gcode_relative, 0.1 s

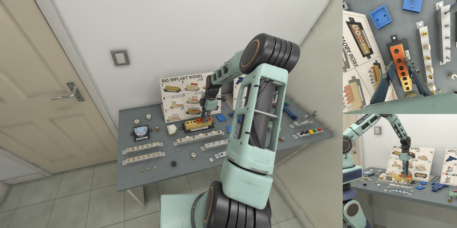R 562 -98 72, -1 0 -100, -98 -20 1, 34. Base. Camera -2 133 742, 67 -2 -74, -3 -100 0

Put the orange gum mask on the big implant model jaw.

G91 G1 X0.1 Y0.2 Z-1.7 A0.0 B0.0 C0.0 S28.1
